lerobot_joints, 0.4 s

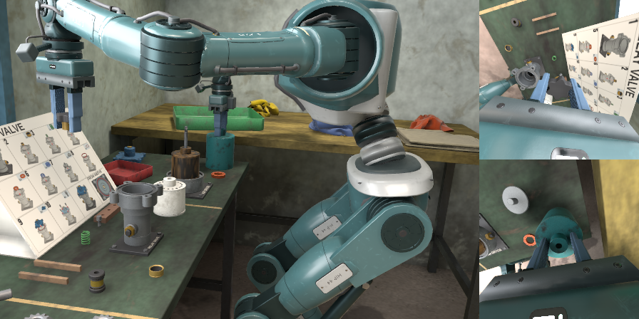R joints 77 80 -91 118 -98 79 -134, 362 -362 753, -1 0 -100, -13 -99 0, 43. L joints 85 47 -73 83 85 -102 100, 527 287 881, 0 0 -100, 90 -44 0, 37. Torso joints 265. Base. Camera 77 1071 1057, 14 -95 -26, -99 -16 5
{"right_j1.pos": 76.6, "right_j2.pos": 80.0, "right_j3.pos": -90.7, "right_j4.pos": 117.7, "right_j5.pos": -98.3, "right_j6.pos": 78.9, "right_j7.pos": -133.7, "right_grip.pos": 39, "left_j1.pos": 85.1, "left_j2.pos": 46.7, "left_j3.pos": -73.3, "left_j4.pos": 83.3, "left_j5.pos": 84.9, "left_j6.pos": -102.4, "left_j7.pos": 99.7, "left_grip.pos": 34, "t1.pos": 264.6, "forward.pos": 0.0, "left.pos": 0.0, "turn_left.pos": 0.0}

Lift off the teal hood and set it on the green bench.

{"right_j1.pos": 77.5, "right_j2.pos": 80.5, "right_j3.pos": -89.9, "right_j4.pos": 118.3, "right_j5.pos": -97.2, "right_j6.pos": 80.5, "right_j7.pos": -133.9, "right_grip.pos": 46, "left_j1.pos": 85.1, "left_j2.pos": 46.8, "left_j3.pos": -73.3, "left_j4.pos": 83.4, "left_j5.pos": 84.9, "left_j6.pos": -102.4, "left_j7.pos": 99.7, "left_grip.pos": 30, "t1.pos": 264.4, "forward.pos": -0.1, "left.pos": 0.0, "turn_left.pos": 0.0}
